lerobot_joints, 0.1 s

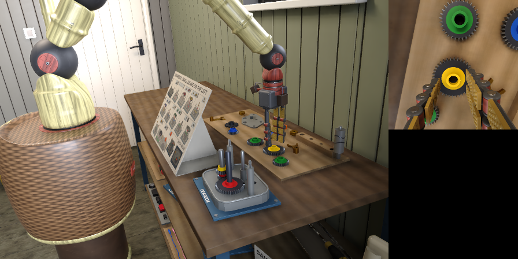R joints -5 36 32 71 0 40 58, 691 54 60, 1 0 -100, 80 60 0, 40. Torso joints 252. Base. Camera 428 -911 494, -1 93 -36, 99 -3 -10
{"j1.pos": -4.6, "j2.pos": 36.2, "j3.pos": 32.0, "j4.pos": 71.2, "j5.pos": 0.1, "j6.pos": 39.9, "j7.pos": 57.7, "grip.pos": 31, "t1.pos": 252.4, "forward.pos": 0.0, "left.pos": 0.0, "turn_left.pos": 0.0}

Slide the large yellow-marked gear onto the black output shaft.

{"j1.pos": -4.6, "j2.pos": 37.1, "j3.pos": 32.3, "j4.pos": 70.8, "j5.pos": 0.1, "j6.pos": 38.9, "j7.pos": 57.7, "grip.pos": 31, "t1.pos": 252.4, "forward.pos": 0.1, "left.pos": 0.0, "turn_left.pos": 0.0}
